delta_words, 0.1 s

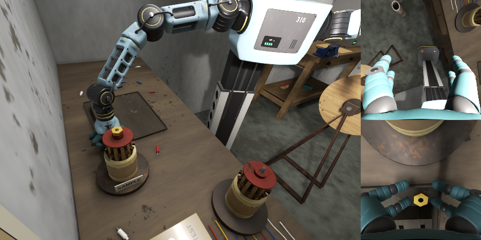R -215 555 481, 6 99 -11, -86 0 -50, 36, tips 19 -26 111, 19 26 110, -19 26 111, -19 -26 111. L 588 131 443, 0 100 -1, -100 0 -7, 112, tips 19 66 131, 19 -66 131, -19 -66 131, -19 66 131. Base. Camera 1390, 7 63 77, 99 -11 0

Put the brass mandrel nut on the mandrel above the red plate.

R right 1 down 10 tipaway 0 open 1t500499500i500502500m500502500r500500500 L right 0 B500500500
